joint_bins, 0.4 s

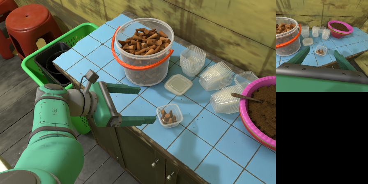R joints -35 94 -122 119 16 -76 -63, 208 662 152, 37 76 -53, 90 -43 1, 109. Camera 537 349 793, -46 42 -79, 73 68 -7

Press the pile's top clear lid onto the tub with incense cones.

128 129 129 132 129 125 128 216
